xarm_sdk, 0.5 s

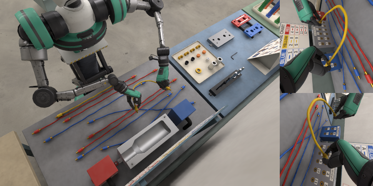R 491 50 146, 62 -24 -75, 36 93 -1, 3, tips 15 35 124, 15 62 125, 7 44 63, -10 43 56, -22 41 51. L 494 287 153, 62 24 -75, -35 94 1, 5, tips 15 -32 124, 16 -59 125, 7 -45 63, -10 -42 56, -22 -42 51. Base. Camera 752 -238 1068, -31 35 -89, 60 79 10
right.set_servo_cartesian([491.5, 49.7, 146.3, -179.6, 41.6, 159.5])
right.set_gripper_position(30)
right.move_thumb(14.6, 34.7, 123.9)
right.move_index(15.4, 61.7, 125.0)
right.move_middle(6.9, 44.5, 63.0)
right.move_ring(-10.0, 43.3, 56.0)
right.move_little(-21.7, 41.5, 51.3)
left.set_servo_cartesian([494.4, 287.3, 153.5, 179.5, 41.8, -159.6])
left.set_gripper_position(43)
left.move_thumb(15.1, -32.0, 124.1)
left.move_index(16.5, -58.9, 125.2)
left.move_middle(6.8, -44.7, 62.7)
left.move_ring(-10.1, -42.0, 56.3)
left.move_little(-22.0, -42.2, 50.8)
base.move(0.0, 0.0, 0.0)

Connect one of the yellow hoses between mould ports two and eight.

right.set_servo_cartesian([546.4, 71.9, 100.0, -180.1, 41.3, 177.0])
right.set_gripper_position(0)
right.move_thumb(16.6, 51.4, 118.0)
right.move_index(17.9, 45.9, 119.7)
right.move_middle(6.9, 44.6, 63.1)
right.move_ring(-10.1, 43.5, 55.7)
right.move_little(-21.3, 41.5, 51.4)
left.set_servo_cartesian([542.0, 232.6, 139.6, 179.8, 42.0, -177.3])
left.set_gripper_position(0)
left.move_thumb(17.6, -49.2, 118.8)
left.move_index(18.9, -42.4, 118.6)
left.move_middle(6.8, -44.7, 62.6)
left.move_ring(-10.5, -41.5, 56.9)
left.move_little(-21.7, -42.2, 50.7)
base.move(0.2, -0.1, 0.0)
